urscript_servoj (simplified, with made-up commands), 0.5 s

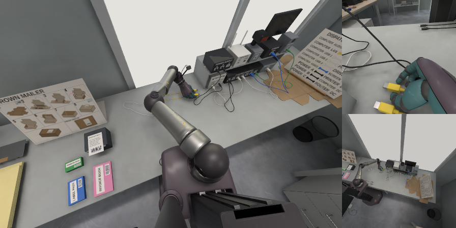R joints -33 97 -76 55 39 97 173, 563 -95 14, 5 -67 -74, -100 -7 0, 12, tips 15 28 124, 15 66 125, 7 44 74, -10 40 66, -21 39 60. Torso joints 683. Base. Head -6 61. Camera 9 147 751, 48 -6 -87, -11 -99 0
servoj([-0.5732, 1.6950, -1.3178, 0.9516, 0.6768, 1.6992, 3.0109])
rq_move(222)
set_thumb([0.015, 0.028, 0.124])
set_index([0.015, 0.066, 0.125])
set_middle([0.007, 0.044, 0.074])
set_ring([-0.010, 0.040, 0.066])
set_little([-0.021, 0.039, 0.060])
set_torso([0.683])
set_base([0.000, 0.000, 0.0000])
set_head([-0.1110, 1.0609])

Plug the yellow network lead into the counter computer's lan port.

servoj([-0.5735, 1.6960, -1.3179, 0.9522, 0.6782, 1.6979, 3.0108])
rq_move(255)
set_thumb([0.015, 0.036, 0.124])
set_index([0.015, 0.056, 0.126])
set_middle([0.006, 0.043, 0.074])
set_ring([-0.010, 0.040, 0.067])
